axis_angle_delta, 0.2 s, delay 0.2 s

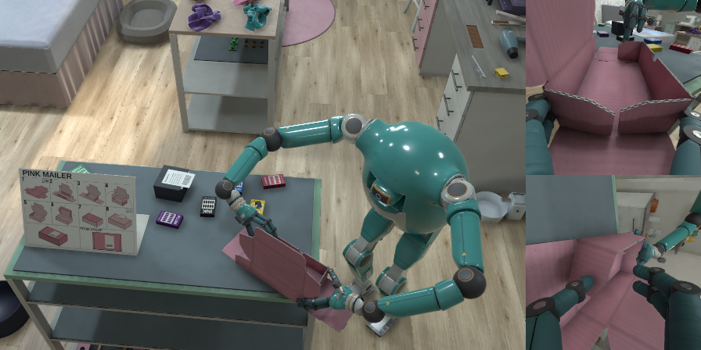R 581 -165 922, -9 90 -43, -27 39 88, 50, tips 0 -34 145, 12 33 147, -12 33 147. L 576 69 885, 18 -92 -34, -98 -20 2, 126, tips 0 86 139, 12 -77 144, -12 -78 144. Base. Camera 1340 680 2467, -45 -52 -73, -76 65 0

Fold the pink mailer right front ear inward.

right position: -2.2 5.7 0.1; rotation: 0.99 0.16 0.04 2.4; gripper: 5.0; thumb: 0.0 0.0 0.0; index: 0.0 0.0 0.0; middle: 0.0 0.0 0.0
left position: -0.1 -0.2 -0.1; rotation: -0.04 0.34 -0.94 0.6; thumb: 0.0 -1.4 0.7; index: 0.0 1.5 0.5; middle: 0.0 1.3 0.5
